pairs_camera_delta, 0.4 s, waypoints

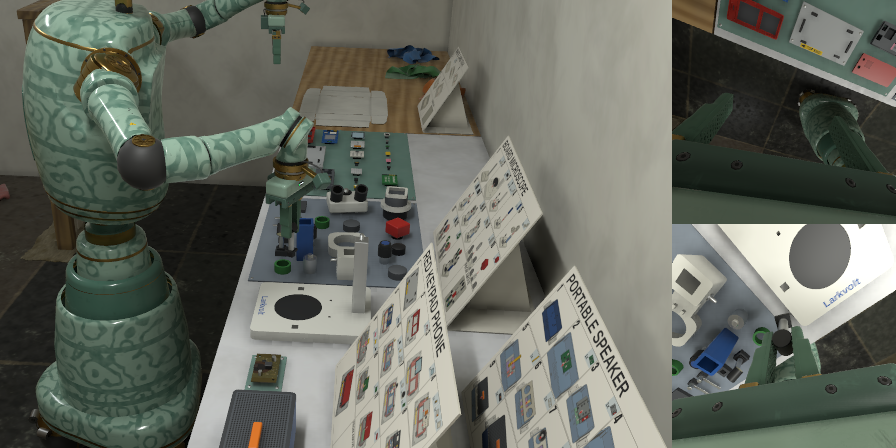R -93 10 1507, -3 89 45, -48 38 -79, 18. L -176 -501 2198, -3 90 44, 10 44 -89, 110. Base. Camera 826, 3 -90 -44

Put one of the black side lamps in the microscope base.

R: position x=+9 y=+62 z=-66 rotation rx=-1.4 ry=+37.4 rz=+18.5 grip=-18 | L: position x=+0 y=+0 z=+0 | base forward=+0 left=+0 turn_left=+0.0
